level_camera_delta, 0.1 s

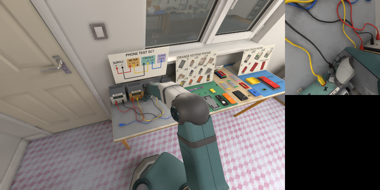R 68 673 499, 42 68 60, -73 65 -22, 3, tips 17 32 106, 19 55 108, 7 45 63. Base. Head 46 52. Camera 696, 0 79 61, 100 0 0

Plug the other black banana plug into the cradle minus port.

R499500505500500500497t500501499i501496498m500500500 B500500500
